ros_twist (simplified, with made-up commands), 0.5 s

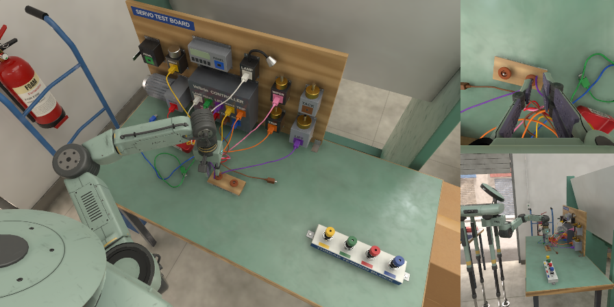R 648 44 80, -1 0 -100, -26 96 0, 20. Base. Camera 199 -319 1008, 48 30 -83, 45 -89 -6

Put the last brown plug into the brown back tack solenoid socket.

twist: {linear: {x: 0.002, y: -0.001, z: -0.048}, angular: {x: 0.00, y: -0.01, z: 0.11}}
gripper: {position: 0.000}
cmd_vel: {linear: {x: 0.000, y: 0.000}, angular: {z: 0.000}}
